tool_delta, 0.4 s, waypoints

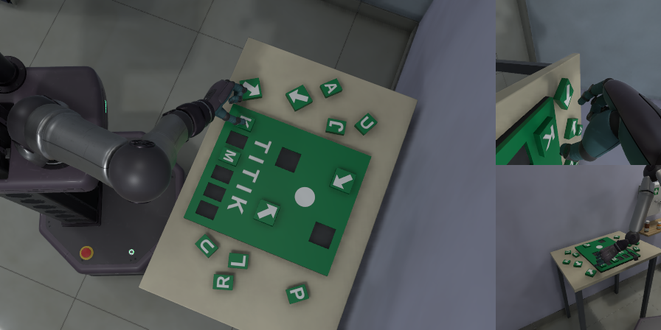R -17 1334 476, 72 69 -3, 4 0 100, 47, tips 15 5 125, 15 89 126, 6 44 74, -10 40 65, -22 39 59. Base. Camera 1395, 0 97 23, 100 0 0

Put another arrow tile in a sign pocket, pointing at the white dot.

R508563529483500483501t500500500i500501500m499500500r500500500l500500501 B500500500
